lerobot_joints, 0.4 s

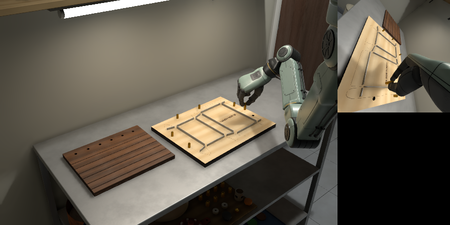R joints 39 22 99 43 -106 -92, 578 -227 94, 32 -14 -94, 43 90 1, 0, tips 20 44 148, 22 68 150, 8 54 77, -13 51 68. Torso joints 639. Camera -299 771 798, 71 -49 -50, -57 -82 -1
{"j1.pos": 38.7, "j2.pos": 22.1, "j3.pos": 99.2, "j4.pos": 42.8, "j5.pos": -106.1, "j6.pos": -92.1, "grip.pos": 0, "thumb_x.pos": 19.8, "thumb_y.pos": 43.5, "thumb_z.pos": 148.2, "index_x.pos": 21.7, "index_y.pos": 67.8, "index_z.pos": 150.0, "middle_x.pos": 8.2, "middle_y.pos": 53.5, "middle_z.pos": 76.8, "ring_x.pos": -13.5, "ring_y.pos": 50.6, "ring_z.pos": 67.7, "t1.pos": 638.7}

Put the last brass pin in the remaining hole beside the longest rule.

{"j1.pos": 43.0, "j2.pos": 23.8, "j3.pos": 93.4, "j4.pos": 42.9, "j5.pos": -105.8, "j6.pos": -98.1, "grip.pos": 0, "thumb_x.pos": 20.5, "thumb_y.pos": 50.8, "thumb_z.pos": 145.9, "index_x.pos": 22.8, "index_y.pos": 59.5, "index_z.pos": 147.4, "middle_x.pos": 8.1, "middle_y.pos": 53.5, "middle_z.pos": 76.6, "ring_x.pos": -13.4, "ring_y.pos": 50.3, "ring_z.pos": 68.4, "t1.pos": 638.7}
